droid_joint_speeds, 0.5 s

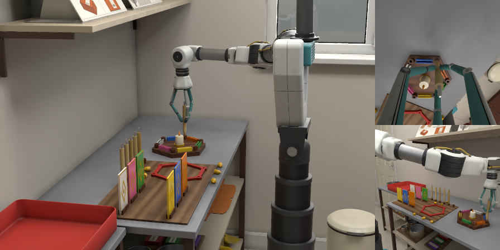R joints 60 63 -52 55 -108 90 -17, 560 -583 112, -2 -2 -100, -100 -9 3, 11, tips 0 -11 200, 11 6 200, -11 7 200. Torso joints 361. Base. Camera -194 1854 793, 28 -92 -27, -96 -29 -1

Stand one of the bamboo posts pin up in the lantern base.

[-0.02, -0.02, 0.00, -0.03, 0.00, -0.04, -0.01, 1.00, 0.000, 0.000, 0.000, 0.000, 0.000, 0.000, 0.000, 0.000, 0.000, 0.000, 0.000, 0.000, 0.000]
